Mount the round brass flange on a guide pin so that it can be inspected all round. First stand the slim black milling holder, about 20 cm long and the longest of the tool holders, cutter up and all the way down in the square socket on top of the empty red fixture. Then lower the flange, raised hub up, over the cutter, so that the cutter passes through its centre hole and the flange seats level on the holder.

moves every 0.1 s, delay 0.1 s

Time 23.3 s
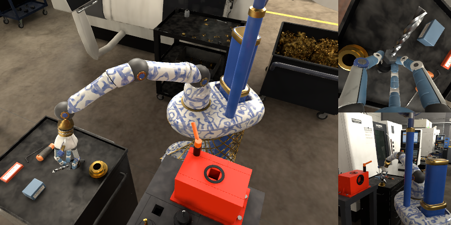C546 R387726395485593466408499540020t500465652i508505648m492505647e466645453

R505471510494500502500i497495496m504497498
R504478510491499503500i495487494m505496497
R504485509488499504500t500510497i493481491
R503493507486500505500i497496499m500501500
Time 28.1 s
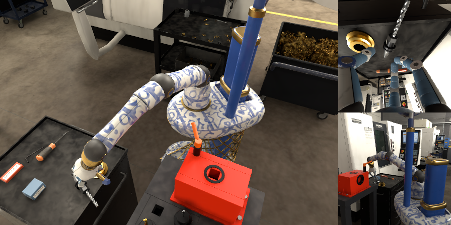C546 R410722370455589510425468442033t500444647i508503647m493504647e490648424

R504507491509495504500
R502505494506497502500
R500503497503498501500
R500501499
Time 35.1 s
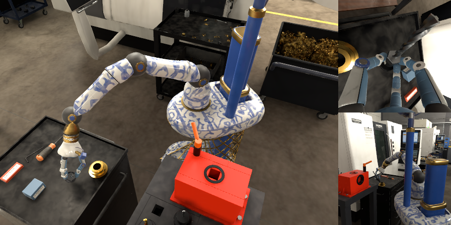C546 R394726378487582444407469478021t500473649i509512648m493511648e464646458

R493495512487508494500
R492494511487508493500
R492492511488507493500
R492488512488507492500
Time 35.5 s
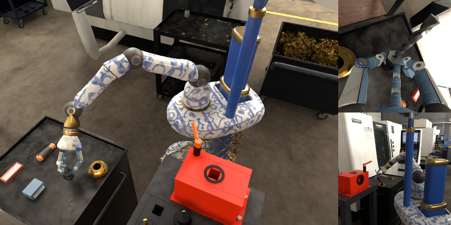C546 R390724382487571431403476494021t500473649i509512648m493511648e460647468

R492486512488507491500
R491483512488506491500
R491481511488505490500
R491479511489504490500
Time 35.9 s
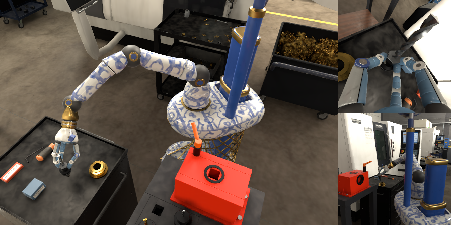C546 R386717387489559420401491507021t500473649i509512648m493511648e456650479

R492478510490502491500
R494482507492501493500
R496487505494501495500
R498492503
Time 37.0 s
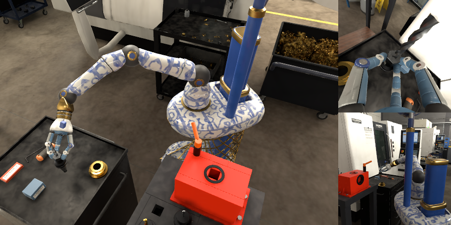C546 R383710390492550414401503510021t500473649i509512648m493511648e455653483

hold
hold
R507491500500498500500
R514482498500496500500
R522471495500494500500
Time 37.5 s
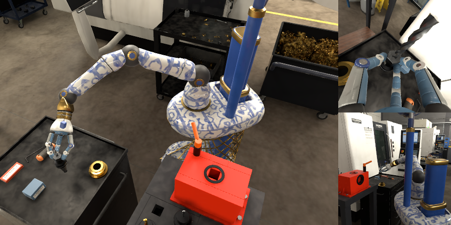C546 R385708389494550414400502509021t500473649i509512648m493511648e456650483

R528464492501493499500
R532460491502492499500
R533458491501491500500
R533457492501491500500
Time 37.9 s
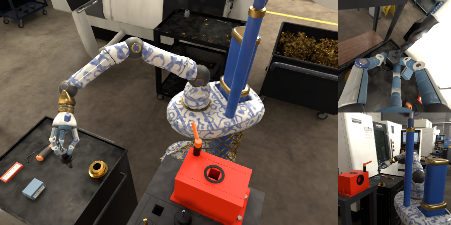C546 R395696387501552415400503500021t500473649i509512648m493511648e460642483

R533458492501491500500
R533458491501491500500
R534459491501491500500
R534459491501491500500
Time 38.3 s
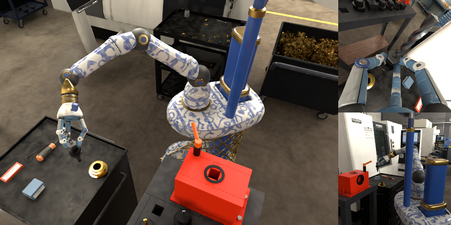C546 R411677383513554417401502486021t500473649i509512648m493511648e469629481

R535460491501491500500
R537462490502490500500
R539464490502489500500
R541467489501489500500
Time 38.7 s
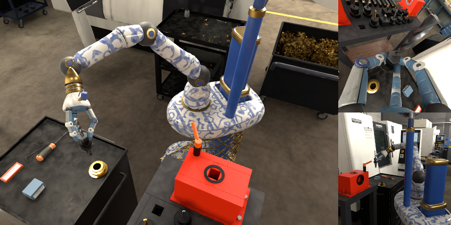C546 R426661379523556421404502473021t500473649i509512648m493511648e476623478

R542470489501489500500
R544473488502488500500
R546476487502488500500
R547481487502488500500
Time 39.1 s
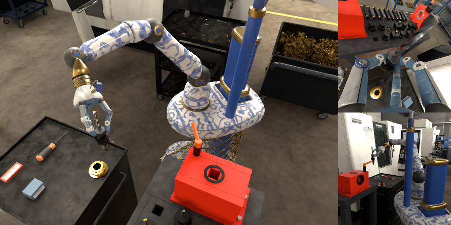C546 R442651375534558426408502460021t500473649i509512648m493511648e481619476

R548484488501487501500
R549488487501487501500
R549490487502487501500
R550493486502487501500
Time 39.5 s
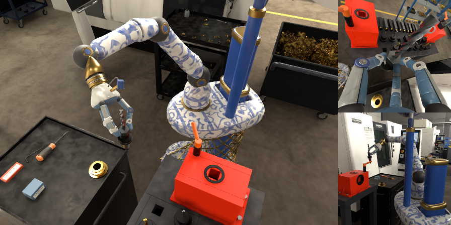C546 R462645369545561435417502445021t500473649i509512648m493511648e486616472

R551494486501487501500
R550495487501487501500
R548495487502487501500
R544496488502488501500
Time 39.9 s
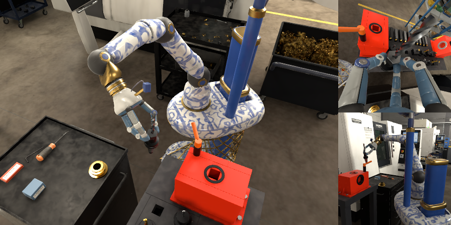C546 R484643364555563445428502430021t500473649i509512648m493511648e491614467

R538496490501490501500
R527496494500493501500
R519497496500495500500
R509498498
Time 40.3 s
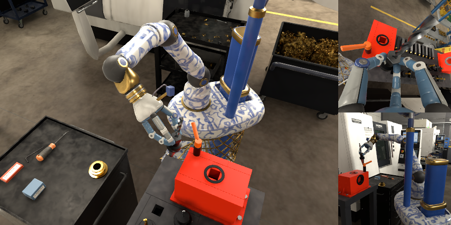C546 R500642360561566455439502421021t500473649i509512648m493511648e493614461

R503498500
hold
hold
R508499497
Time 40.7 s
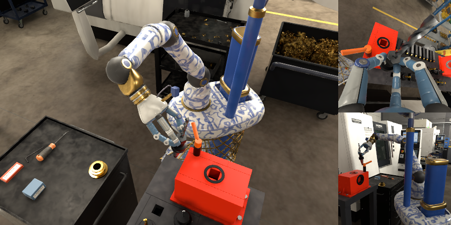C546 R502642359562565457441502419021t500473649i509512648m493511648e494615460

R518499493
R530500488e506498495
R537501485
R541502485500500500500
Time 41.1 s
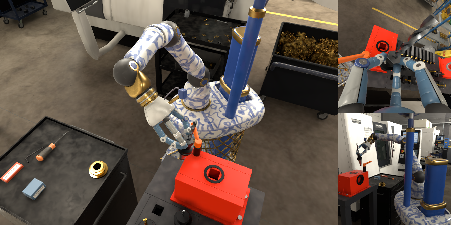C546 R509642356562565457441502419021t500473649i509512648m493511648e496614459

R541503487
R539506490
R535509493
R525514496
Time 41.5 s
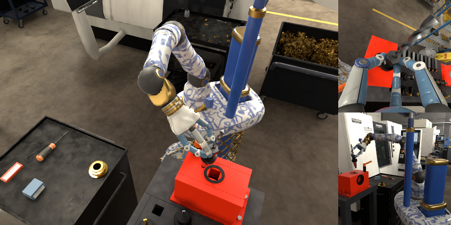C546 R526645350562566457441502419021t500473649i509512648m493511648e501612457

R514517499
R504519500
R499518501
R497515502
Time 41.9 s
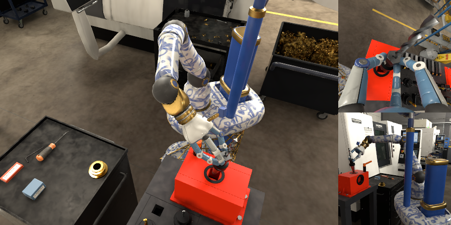C546 R534653349562566457441502419021t500473649i509512648m493511648e502612457

R495512504
R493510506
R492508506
R493508506
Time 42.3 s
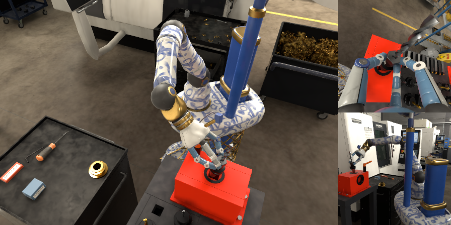C546 R532658350562565457441502419021t500473649i509512648m493511648e501612458

R494508506
R496508504
R497507502
R499506500
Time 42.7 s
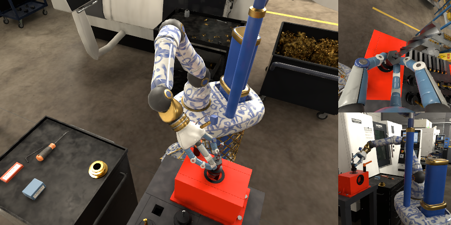C546 R530663352562565457441502419021t500473649i509512648m492510648e499612459

R501505499
hold
R500500501
hold
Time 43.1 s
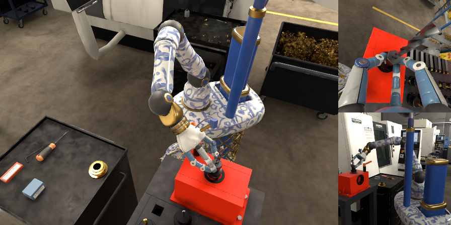C546 R530665351562565457441502419021t500473649i509512648m492510648e499613459

hold
R499498500t500504499m501497500
R499498499t500502499i495487495m501498499
hold
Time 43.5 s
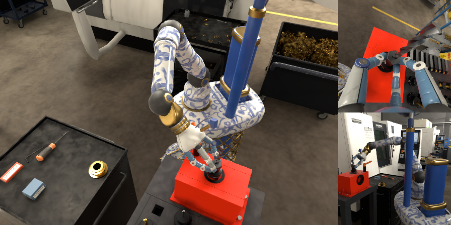C546 R530665351562565457441502419021t500472649i509511648m492510648e499613458

R499499500i496491496
Rt500508498i497491497m501500500
Rm500499500
Rt500499500i497494498m501499500
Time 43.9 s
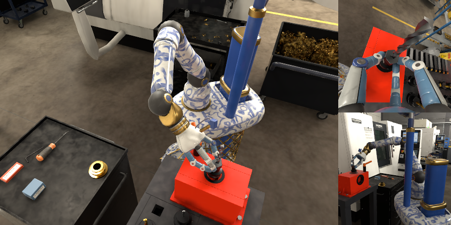C546 R530665351562565457441502419022t500467650i508508647m492509648e499613458

Rt500497501
R500499501t500497501
Rt500497501
Rt500497500
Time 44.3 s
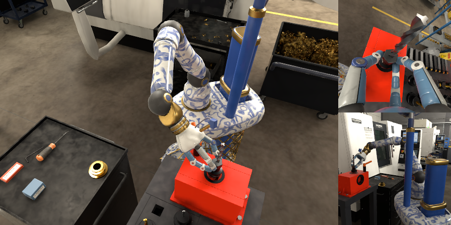C546 R530665351562565457441502419023t500463651i507506647m493508648e499613458

Rt500497500
R501501500t500497500i499498499
Rt500497500
R500500501t500497500
Rt500497500
Rt500497500
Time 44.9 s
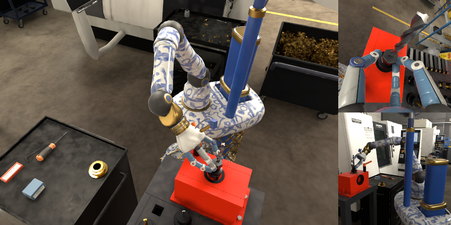C546 R530665351562565457441502419026t500458651i507506647m493508648e499613458

Rt500497500i499499499
Rt500497500
Rt500473497
R500500500t500472496
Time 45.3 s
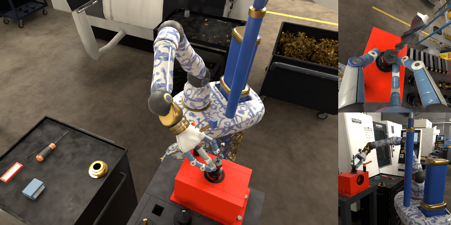C546 R530665351562565457441502419033t500447651i508506647m493508648e499613458

R499500499t500477496
Rt500486497
R498498499t500491498
R493493502t500491498
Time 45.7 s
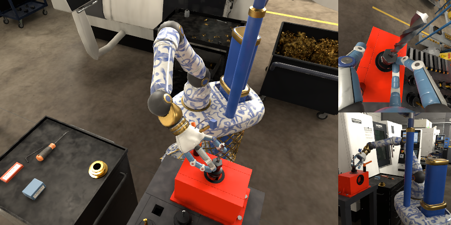C546 R530665351562565457441502419050t500422647i508506646m493508648e499613458

R487486505t500492498
R478477511t500492498
R471470516t500491497
R465467519t500494497
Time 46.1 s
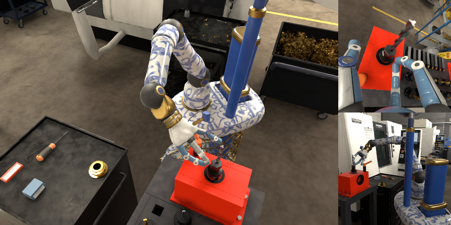C546 R523658354562565457441502419057t500411644i507505646m493508648e498612460

R462468520500501500500t500498499
R457476521500503500500t500501500
R453485522500506500500t500501500
R450494522500508501500
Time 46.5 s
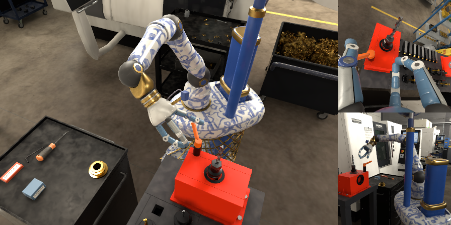C546 R506647362560565454438502421059t500408643i507505646m493508648e498611465

R449500521500509501500t500499500
R449503521500509501500t500499500
R449504521500509500500
R450507521499508501500
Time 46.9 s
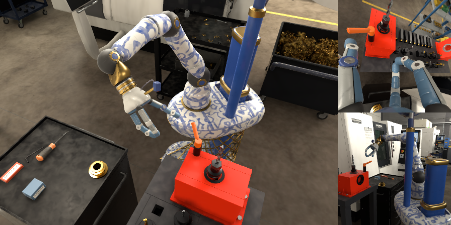C546 R484647370553566446429501430060t500407642i507505646m493508648e495610472

R451511521500509501500
R452517520500509501500e485506512
R453522519500509501500
R456526518500508501500
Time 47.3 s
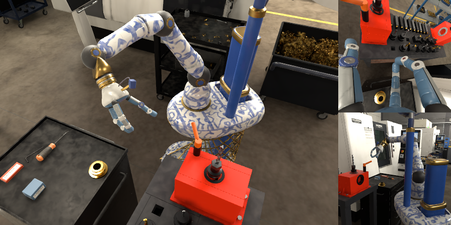C546 R461653380544566439419499441059t500407643i507505646m493508648e488613478

R459530517500508501500
R461534517500507501500
R462537516500507501500
R465539515500507501500
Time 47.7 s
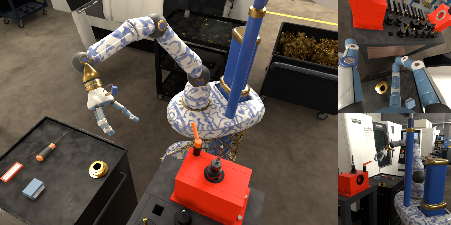C546 R444667386537566435414499449059t500407643i507505646m493508648e481618481

R467541514500507501500
R468543513500506501500
R469544513500506501500
R469544513500506501500
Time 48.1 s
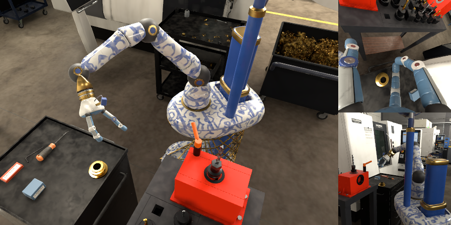C546 R432683391532566432410498456059t500407643i507505646m493508648e475623483

R470542513500506501500
R470543513500506502500
R470544513500506502500
R470544513500506501500
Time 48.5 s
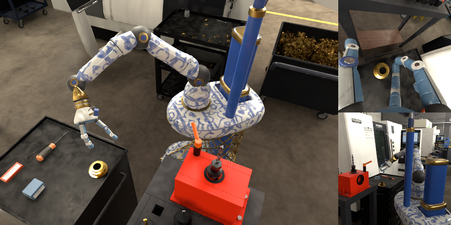C546 R419701396525566429407496463059t500407643i507505646m493508648e467632485

R471541512500506501500
R474537510501506501500
R479531509501505501500
R484523507500503501500
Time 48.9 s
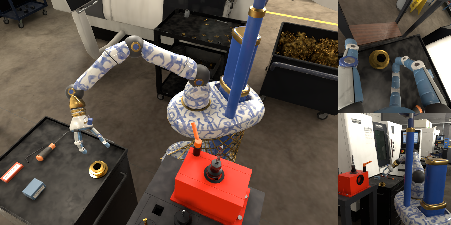C546 R407718401520566428404496471059t500407643i507505646m493508648e459643486

R489515505500502501500
R495507502500502500500
hold
R500500500
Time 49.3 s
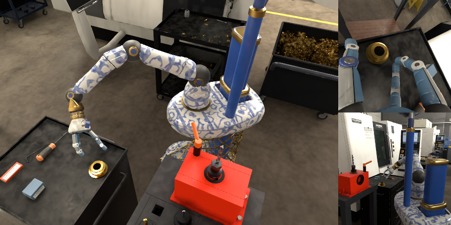C546 R404724403517566427404496473059t500407643i507505646m493508648e457649486

hold
R500501499
R502506495
R504513490
R505521484
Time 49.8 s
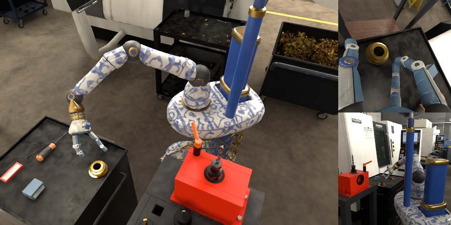C546 R404725401517566427404496473059t500407643i507505646m493508648e456649485

R506526482
R505526486
R503523492
R501520497
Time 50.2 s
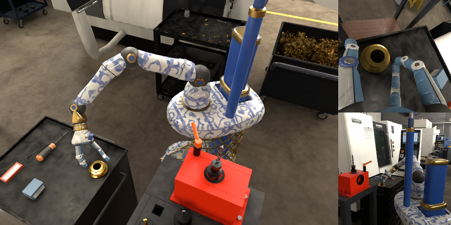C546 R406736395517566427404496473059t500407643i507505646m493508648e454655482

R501517499
R502514501
R504511501
R503506501
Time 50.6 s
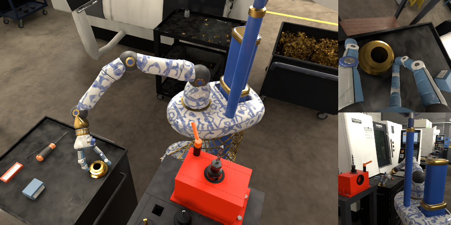C546 R407743395517566427404496473059t500407643i507505646m493508648e453659481

hold
hold
Rt500508502i501499500m500496499
Rt500507502i499497500
Rt500509502i499495500
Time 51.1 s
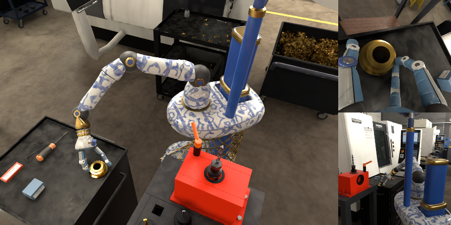C546 R407744395517566427404496474056t500412644i508506646m492506647e452660482

R501500500t500513503i498494501m501497499
R501500500t500515502i497493500m502496498
Rt500516501i497493498m503495498
Rt500519500i496492496m504494497
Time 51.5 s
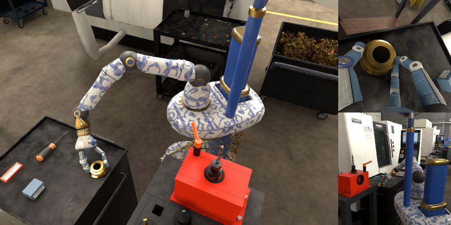C546 R407744395517566427404496474048t500423646i507505649m492505647e452660482

Rt500523500i498492495m505493497
Rt500530500i500493496m505491496
hold
hold
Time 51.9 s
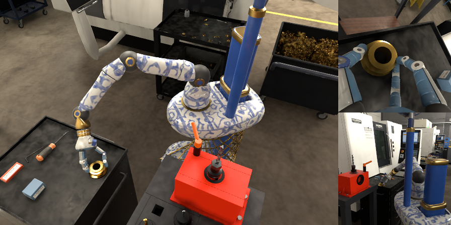C546 R407744395517566427404495474047t500430644i509509648m494509647e452660482

R500489500500499500500t500516504i496492497m498492499
R500477500500498500500t500519505i493487494m497487497
R502461499500497500500t500518505i492482492m499483495
R505449499500496499500t500522505i492479491m504481493
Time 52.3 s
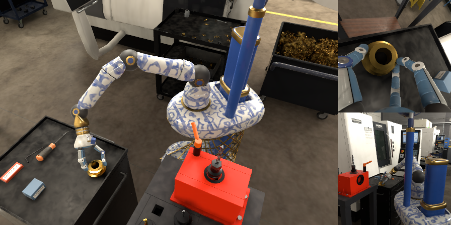C546 R407739395518567427404495472048t500430646i506509647m489509648e453658481

R513445496500495499500t500529503i493479490m508479490
R521447493500495499500t500536500m511479489
R528450490500495499500
R531452489500495499500
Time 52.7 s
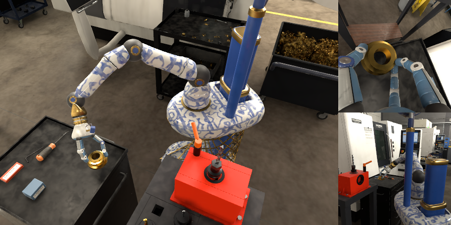C546 R414718392522567429406495466047t500429647i504508647m488506648e459645481

R532453488500495499500t500517499i505493500m509496497
R532454488500495499500t500522498i507490499m513494494
R532454488500495498500t500526498i508487498m514492493
R532453487500495498500t500531499i503484496m513486492e518479498
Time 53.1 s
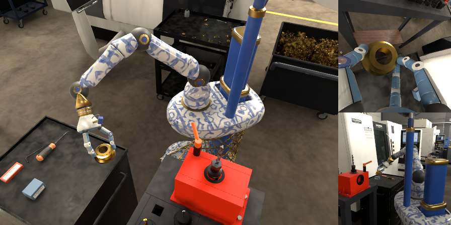C546 R429697386527567431409495459048t500432644i511511649m494511648e470629480

R531453488500495499500t500530501i497481494m510480491
R531454489500495499500t500526502i493479492m509478489
R532454488500495499500
R532454488500495499500
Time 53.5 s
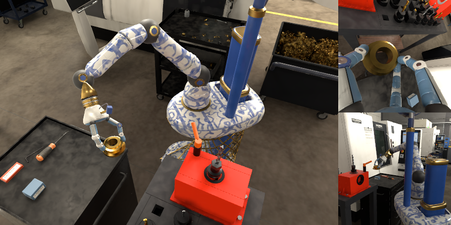C546 R442678381532567433412495453047t500430645i511508648m495508647e479620479

R532453488500495499500
R532454488500495499500
R532454487500495499500
R533456487500495499500
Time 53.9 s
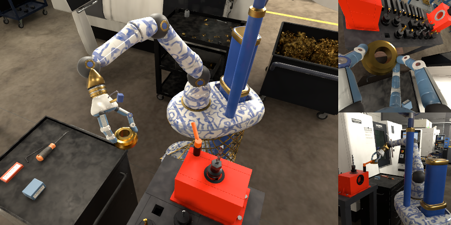C546 R454662376536567435415495448047t500429645i511508648m495508647e485615477

R534457487500495498500
R536458487500495498500
R538460486500494499500
R540463485500494499500
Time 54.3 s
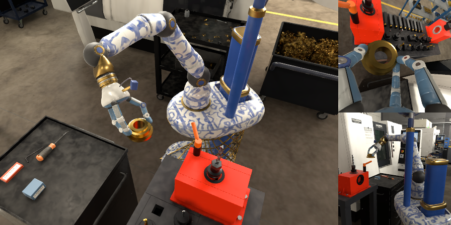C546 R468644371541567438419496442047t500429645i511508648m495508647e492612474

R542467483500493499500
R544470482500493499500
R547476482500493499500
R549481482500492499500
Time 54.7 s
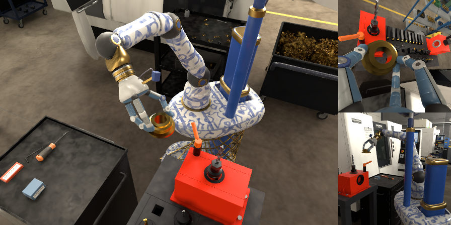C546 R487632363546567442425496434047t500429645i511508648m495508647e497610468

R549486481500492499500
R548490480500492499500
R547494482500492499500
R545498483500492499500
